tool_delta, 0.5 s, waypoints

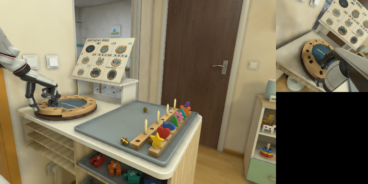R -454 273 741, 0 100 0, 52 0 85, 43, tips 20 34 176, 33 99 177, 8 99 178, -15 61 79, -31 59 72. Base. Camera 326, 1 24 97, 100 -4 0

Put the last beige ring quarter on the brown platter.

R500500483500500500485t503539487i498481495m499481493r500500500l501500501 B500500500
